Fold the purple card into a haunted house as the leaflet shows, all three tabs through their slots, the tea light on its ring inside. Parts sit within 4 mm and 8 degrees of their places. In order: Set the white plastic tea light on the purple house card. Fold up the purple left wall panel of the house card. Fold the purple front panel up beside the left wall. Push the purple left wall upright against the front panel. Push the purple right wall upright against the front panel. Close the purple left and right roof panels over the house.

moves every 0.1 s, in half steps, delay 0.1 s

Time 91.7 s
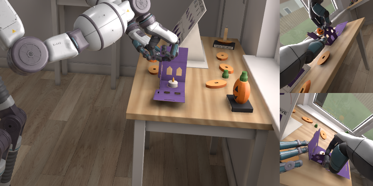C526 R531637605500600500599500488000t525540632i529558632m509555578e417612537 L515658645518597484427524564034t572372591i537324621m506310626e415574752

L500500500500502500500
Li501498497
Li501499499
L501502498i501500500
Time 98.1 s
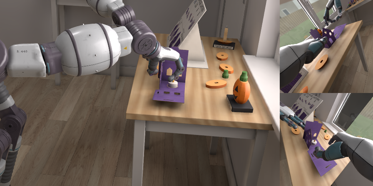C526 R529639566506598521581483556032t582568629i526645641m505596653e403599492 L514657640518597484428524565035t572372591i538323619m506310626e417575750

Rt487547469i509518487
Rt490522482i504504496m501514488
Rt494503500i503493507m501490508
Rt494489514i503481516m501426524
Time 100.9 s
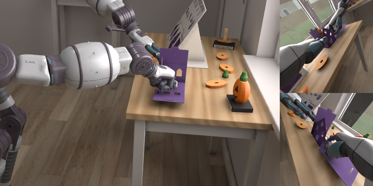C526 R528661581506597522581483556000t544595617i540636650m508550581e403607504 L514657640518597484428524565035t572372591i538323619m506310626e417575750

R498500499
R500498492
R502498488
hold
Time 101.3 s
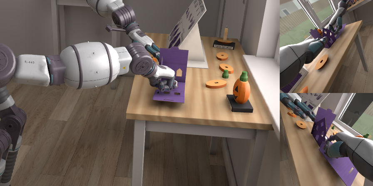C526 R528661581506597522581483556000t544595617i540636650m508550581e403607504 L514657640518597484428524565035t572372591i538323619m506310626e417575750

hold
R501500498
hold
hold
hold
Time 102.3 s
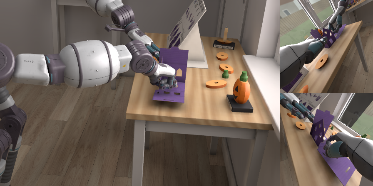C526 R528658579506597522581483556000t544595617i540636650m508550581e403606502 L513657641519597483428526564035t572372591i538323619m506310626e415575751

R491440443500500500500 L451484497488488486500e421538513
R483448426498502499500e477468438 L447480483489486482500e417544504
R465464430496508499500 L450478472489486482500
R443480447492516500500 L457480464489488482500
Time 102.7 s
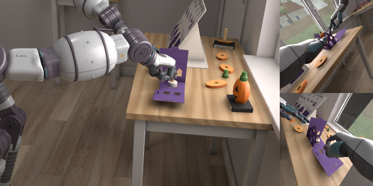C526 R526645568507598521581482556000t544595617i540636650m508550581e400601492 L504653641530593477426538556035t572372591i538323619m506310626e399583754

R419494464488524498500 L473486454489488482500
R405496477484530497500 L487490440490486484500
R397502482482532497500 L501494429492486485500
R397504482480532496500 L513496424492488485500
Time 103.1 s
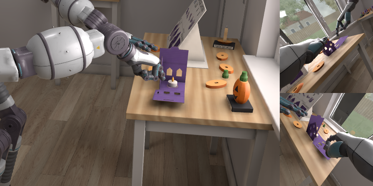C526 R510643559511599512589485543000t544595617i540636650m508550580e383601483 L498650631542586473426550545035t572372591i538323619m506310626e383600744

R397506482480532496500 L529502434493490487500
R402508484480532496500 L544506447497492489500
R416522486482528497500 L558512462499494491500e523536432
R434538490486522498500 L563516472497496495500
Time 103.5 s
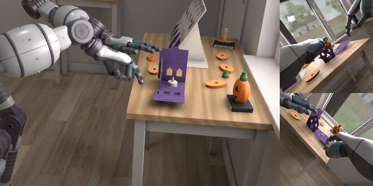C526 R489643555515599496596486523000t544595617i540636650m508550580e362607484 L504649617552581473428559537035t572372591i538323619m506310626e378615725

R464550495492514500500 L555512479
R488552498 L534508485499498497500
R497534501 L516504495
hold
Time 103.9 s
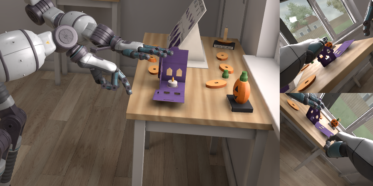C526 R480652553515598488598486513000t544595617i540636650m508550580e351611489 L515652612555579473429561535035t572372591i538323619m506310626e384619716

hold
L498500499
R500502500
Rt506503500i500507497m500499507
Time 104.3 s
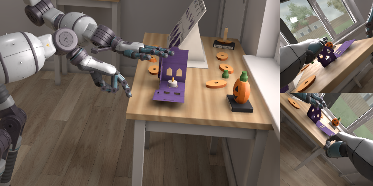C526 R479654553515598488598486513000t544595617i540636650m508550580e351612490 L515652612555579473429561535035t572372591i538323619m506310626e384619715

Rt518512496i499516492m499506541
Rt525520489i498531480m499557574
Rt522526479i498532475m499628547
Rt510524476i498523480m499633504
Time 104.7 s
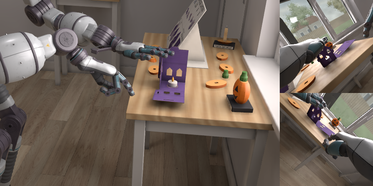C526 R479654553515598488598486513000t561605615i539653641m507555623e351612490 L515652612555579473429561535035t572372591i538323619m506310626e384619715

Rt503515483
Rt498507491i500505495
Rt501501497m500507492
Rt501500500
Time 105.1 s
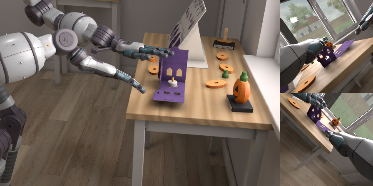C526 R479654553515598488598486513033t573628592i537676621m506687629e351612490 L515652612555579473429561535035t572372591i538323619m506310626e384619715

R503508499t500499501 L500506500500502500500
R505520497 L503512499500504500500
R508536496 L503516499
R512546495501502498500 L503514499
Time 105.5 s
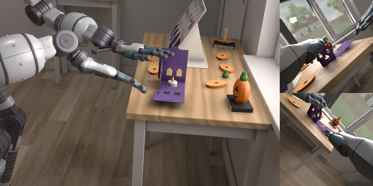C526 R480656553515598488598486513035t572628591i538677620m506689626e351612490 L515653611555579472430561536035t572372591i538323619m506310626e385619715

R516548495 L500512500
R518540495 L500510500
R522526496500500500500 L502508501
R526516498 L502508501
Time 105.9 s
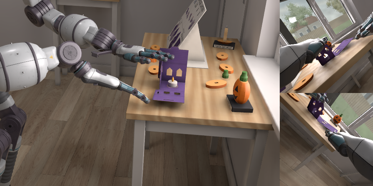C526 R483665552516598488598486512035t572628592i538677620m506689626e351614494 L515656611555579472430561536035t572372591i538323619m506310626e384620714

R522508496 L502508501m500499499
R513506498 L502510501i499500501
R506502500 Lm500500499
Lm500500499
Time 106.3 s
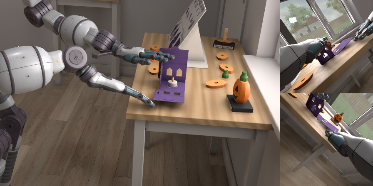C526 R487668551515598488598486512035t572628592i538677620m506689626e354615495 L516657611555578471430562536037t572372591i539321617m506308623e384620713

Li498503504m501501500
Lm501502502
Li498504504
hold
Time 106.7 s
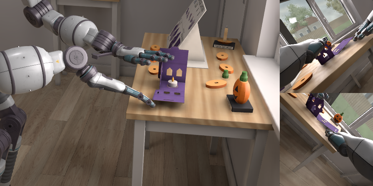C526 R488668551516598488598486512035t572628592i538677620m506689626e354615495 L516657611555578471430562536036t572372591i539320617m506310624e383621713

R507500498 Li497503503m500502503
R520502496
R535498494501498498500 L502506501m501502503
R546494493501494498500 Li498502502
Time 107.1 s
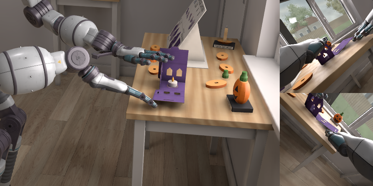C526 R491668551516598488598486512035t572628592i538677620m506689626e356615495 L516657611555578471430562536035t572372591i538322619m505310625e383621713

R546488502503492497500
R538480518506490494500 Li498502503
R527478534506488494500 Li498502503
R520478544508486494500
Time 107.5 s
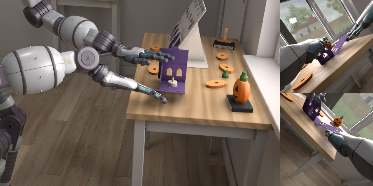C526 R499665553520598492597482518035t572628592i538677620m506689626e363614494 L516657611555578471431562536036t572372591i538322619m505310625e383621712

R517482547512482495500 Lm502503503
R517486545516478497500
R519486539515476498500i500499500
R519484539513472500500 Li497503503m503502502
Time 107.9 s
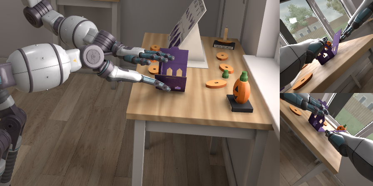C526 R503661563523597503593477530035t572628592i538677620m506689626e368612493 L516657611555578471431562536035t572372591i538322619m506311626e383621712

R520484536508472500500i500500499
R516488528504476501500i500502498 Li497503503m503502503
R511494518502484501500i500501499
hold
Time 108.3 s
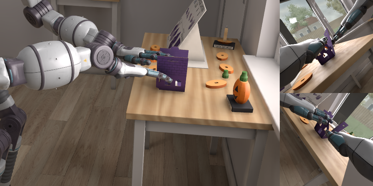C526 R507658570522597511586476546035t572628592i537677619m506689626e378606487 L516657611555578471431562536035t572372591i538323619m506310626e383621712

R502500501 Lm502502503
hold
Ri501501499 Lm503502503
Lm503501501
Lm503502502
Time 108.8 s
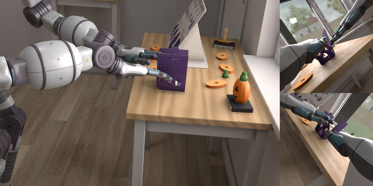C526 R507658571521597512585476547035t572628592i537677619m506689626e380605486 L516657611556578471431563536035t572372591i538323620m506309624e383621712

R499498504 Lm503504505
R498498508 Lm503504505
R499498510 Li497501501m503503503
R501498509i501500500 Lm503504503
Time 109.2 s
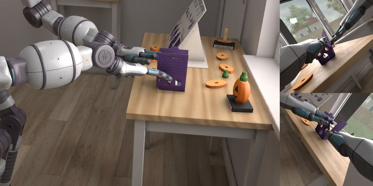C526 R507658571521597512585476546035t572628592i537678619m506689626e380605487 L516657611556578471431563535035t572372591i538324621m506309625e383621712

R503498509 Lm503504504
R503498509 Lm504503502
R503498509 Lm504504503
R503498509 Li497500501m505503501
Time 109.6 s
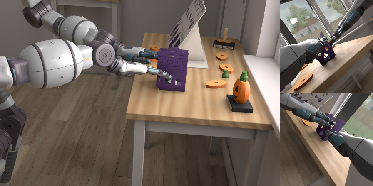C526 R507657573521597512585476546035t572628592i538677619m506689626e380606488 L516657611556578471431563535034t572372591i538324621m505310626e383621712

R501500509 Lm505504502
R501502498 L502500501500500500500i497500500m505501499
Li497501501m504501498
Ri501500500 Lm503499498
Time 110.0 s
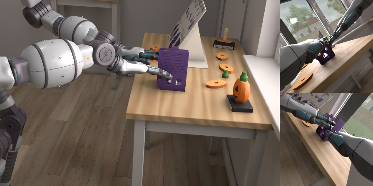C526 R507657574522597512585475546035t572628592i537677619m506689626e381606489 L516657611556577471431563535034t572372591i537322619m508313627e382621712

Li498500500m501498497
Ri499500500 Li499501501m500495495
Li500501501m499496496
Lm498501502
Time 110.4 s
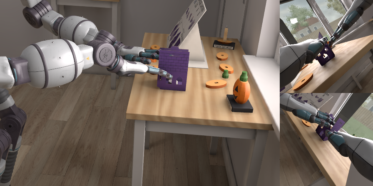C526 R507657574522597512585476547035t572628592i538677619m506689626e381606488 L516657611556578471431563535035t572372591i535323620m510311624e383621712

Li501500500m497502504
R499500497 Li502499499
R498500493 Lm499501502
R499500491 L498494499m499501502
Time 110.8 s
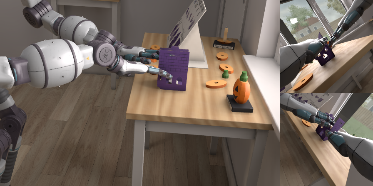C526 R507657574522597512585476547035t572628592i537677619m506689626e381606488 L516656611556578471431563535035t572372591i536323620m507310625e383621712

R500502494 L498482499
R501502496 L487470502
R504502495502498501500 L470464509501500503500m500500499
R502500492503496499500 L445468521505500506500
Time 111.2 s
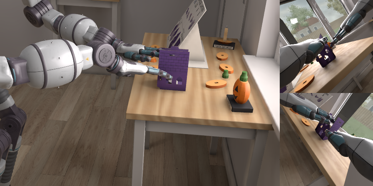C526 R507657572521597512585476547035t572628592i537677619m506689626e380605487 L515653611556578471431563535035t572372591i537323619m506311626e383620714

R502500492501496498500 L424474529504500508500
R500504492501496498500 L423484545505506510500
R502502492501496498500 L444490566507512513500e510420616
R504500493501496498500 L473496586508520515500e539394630
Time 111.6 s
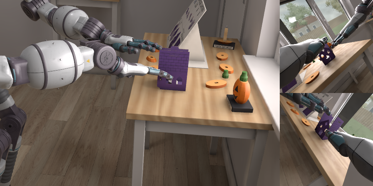C526 R508657571522597513583474549035t572628592i537677619m506689626e381603485 L501647618552581473428558538035t572372591i537323619m506311625e377614727

R506502495502494501500 L497502597509526518500e550382622
R506498494503494499500 L518502585508526515500e563388595
R511486491503494497500 L533498561507522511500e574402565
R508488494503494497500 L541500542507518511500e581414542
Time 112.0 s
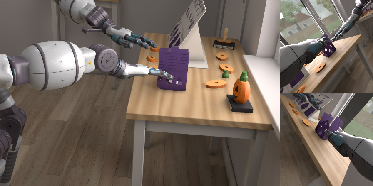C526 R509657569523596515581472552035t572628592i537677619m506689626e383600482 L498647636539588471430548553035t572372591i537323619m506311625e386592751

R510486495503494497500 L546500533505516510500e581418529
R513482498504492495500 L549498524504514508500e579430516
R514480502504492495500 L550498515503512505500e574442506
R511484505505492497500 L547502510503512505500e573446500
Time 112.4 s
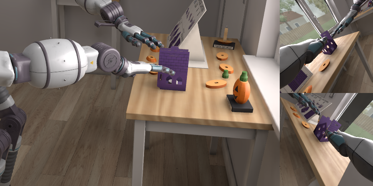C526 R512653568526595518577469555035t572628592i537677619m506689626e385596479 L507647643530591471435542563035t572372591i537323619m506311625e402576757

R516478503506492495500 L548496507503512505500e575440496
R516482503504492495500 L551498499503510505500e579440487
R513488506504494495500 L551500491503508503500
R509494505 L536500490
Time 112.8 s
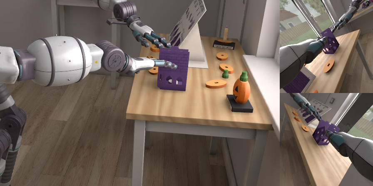C526 R515649569528594522573465559035t572628592i537677619m506689626e389592476 L517647645525592471439538570035t572372591i537323619m506311625e418564756

hold
hold
hold
hold
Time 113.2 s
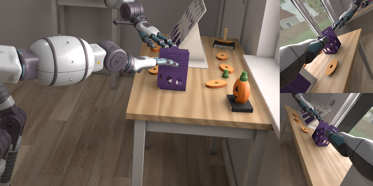C526 R516648570528593524572463559035t572628592i537677619m506689626e391591476 L522647643524593471440537571035t572372591i537323619m506311625e424560754

R500500500
L501502498
L501502498
hold
